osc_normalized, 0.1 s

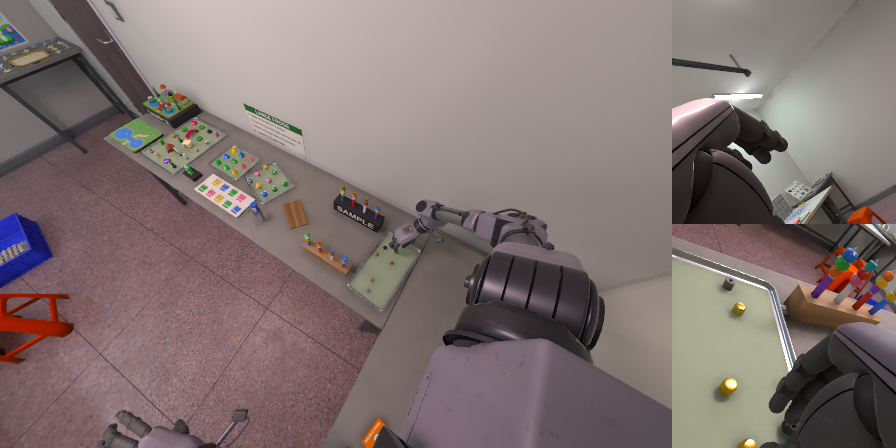R 185 -551 72, 0 1 -100, 65 76 1, 22, tips 15 28 125, 22 66 125, 5 66 126, -11 40 66, -27 37 59. L 443 257 384, 75 26 -61, -59 -17 -79, 96, tips 15 12 123, 26 -105 124, 5 -106 125, -16 -106 122, -40 -102 103. Base. Camera 197 -56 983, 28 -42 -87, -83 -55 0

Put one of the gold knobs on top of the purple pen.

[0.000, 0.000, 0.000, 0.000, 0.000, 0.000, 0.53, 0.000, 0.000, 0.000, 0.000, 0.000, 0.000, 0.000, 0.000, 0.000, 0.000, 0.000, 0.000, 0.000, 0.000, 0.000, 0.000, 0.000, 0.000, 0.000, 0.000, 0.000, -1.00, 0.000, 0.000, 0.000, 0.000, 0.000, 0.000, 0.000, 0.000, 0.000, 0.000, 0.000, 0.000, 0.000, 0.000, 0.000, 0.000, 0.000, 0.000]
